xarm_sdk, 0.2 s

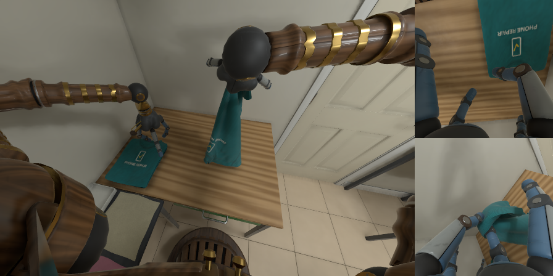R 632 -2 1363, 86 -1 -50, -48 26 -84, 1, tips 0 -12 183, 116 0 177, 0 8 183, -115 0 177. L 573 399 995, 0 0 -100, -56 83 0, 60, tips 0 40 179, 144 0 160, 0 -40 179, -146 0 158. Base. Head 11 49. Camera 113 17 1594, 64 12 -76, 18 -98 0
right.set_servo_cartesian([632.4, -1.9, 1362.7, -121.0, 12.8, -98.1])
right.set_gripper_position(4)
right.move_thumb(0.0, -12.1, 182.5)
right.move_index(115.7, 0.1, 177.3)
right.move_middle(-0.2, 8.5, 183.1)
right.move_ring(-115.3, 0.0, 177.2)
left.set_servo_cartesian([572.7, 399.3, 995.3, -180.0, -0.2, -145.7])
left.set_gripper_position(260)
left.move_thumb(0.0, 39.8, 179.0)
left.move_index(143.7, -0.1, 159.6)
left.move_middle(0.1, -39.5, 178.9)
left.move_ring(-145.8, 0.0, 157.6)
base.move(0.0, 0.0, 0.0)
head.move(10.6, 49.0)

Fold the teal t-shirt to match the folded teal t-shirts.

right.set_servo_cartesian([633.0, -1.7, 1362.9, -121.0, 12.8, -98.1])
right.set_gripper_position(0)
right.move_thumb(0.0, 14.2, 166.2)
right.move_index(115.8, 0.0, 177.3)
right.move_middle(0.2, -26.5, 161.0)
right.move_ring(-115.6, 0.0, 176.5)
left.set_servo_cartesian([573.0, 399.2, 995.1, -180.0, -0.2, -145.7])
left.move_thumb(0.0, 39.3, 178.9)
left.move_index(147.1, -0.1, 156.3)
left.move_middle(0.1, -39.6, 178.8)
left.move_ring(-145.9, 0.0, 157.5)
